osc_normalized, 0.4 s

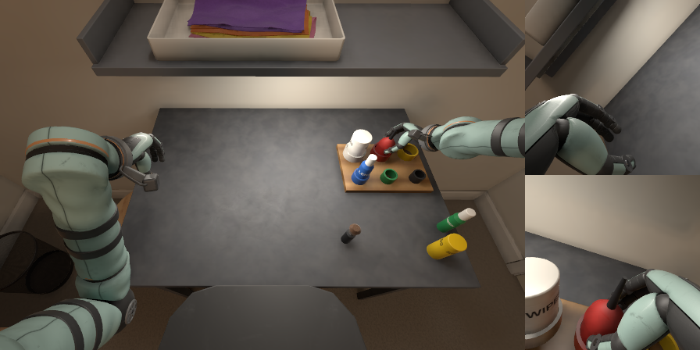R 576 -369 67, 7 44 -89, 97 -25 -4, 34, tips 13 13 104, 17 60 105, 4 60 105. L 396 213 220, 7 0 -100, -100 1 -7, 29, tips 13 -19 104, 18 -60 105, 3 -60 105. Base. Head 0 52. Camera 126 -1 625, 52 0 -85, 0 -100 0

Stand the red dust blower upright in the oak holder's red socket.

[0.000, 0.000, 0.000, 0.000, 0.000, 0.000, 0.01, -0.002, -0.072, 0.008, 0.001, 0.057, 0.008, 0.000, 0.037, 0.006, 0.000, 0.000, 0.000, 0.000, 0.000, 0.000, 0.29, 0.000, 0.000, 0.000, 0.000, 0.000, 0.000, 0.000, 0.000, 0.000, 0.000, 0.000, 0.000, 0.000, 0.000]
